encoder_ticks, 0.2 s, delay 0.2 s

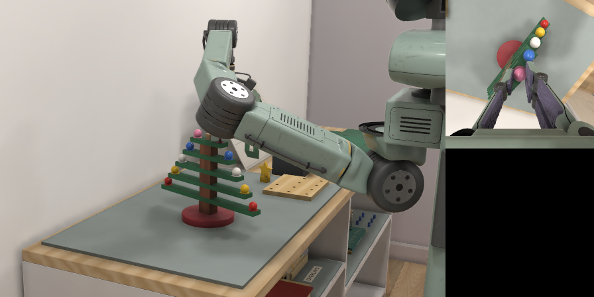R joints -32 111 69 95 66 107 89, 671 -157 246, 0 0 -100, -36 93 0, 19. Torso joints 609. Base. Camera 26 1264 585, 40 -89 -24, -91 -41 2
1678,3315,2836,3124,2799,3270,3064,19,609,0,0,2048

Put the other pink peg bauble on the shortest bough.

1678,3313,2837,3125,2800,3269,3064,29,609,0,0,2048
